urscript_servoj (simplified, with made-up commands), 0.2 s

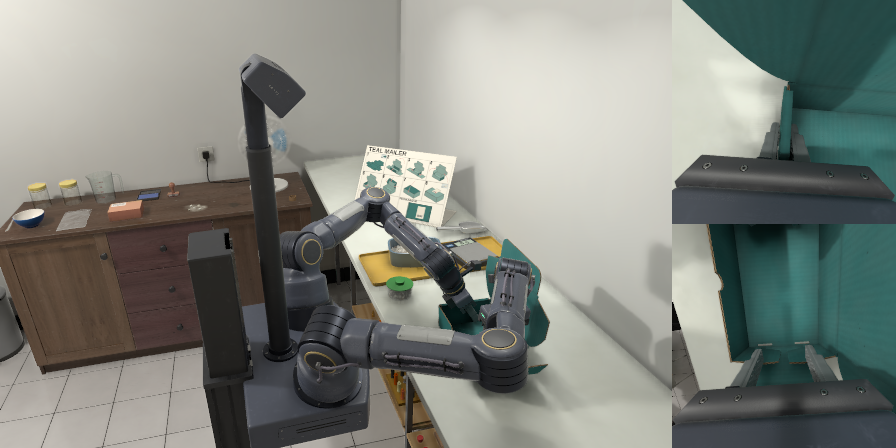R joints 32 72 73 91 -79 84 -32, 511 -115 89, 1 12 -99, 100 -4 0, 60. L joints 31 75 59 105 -121 65 78, 555 97 24, 52 -4 -85, -7 -100 0, 13. Torso joints 578. Base. Camera -96 -1046 935, 19 88 -43, 97 -23 -4
right: servoj([0.5623, 1.2501, 1.2793, 1.5947, -1.3845, 1.4673, -0.5656])
right: rq_move(116)
left: servoj([0.5480, 1.3060, 1.0260, 1.8411, -2.1194, 1.1336, 1.3532])
left: rq_move(224)
set_torso([0.578])
set_base([0.000, 0.000, 0.0000])

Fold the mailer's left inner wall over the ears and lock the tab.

right: servoj([0.5617, 1.2451, 1.2835, 1.5957, -1.3800, 1.4713, -0.5646])
left: servoj([0.5609, 1.3198, 1.0215, 1.8643, -2.2004, 1.1413, 1.3945])
set_torso([0.576])
set_base([0.000, 0.000, -0.0002])
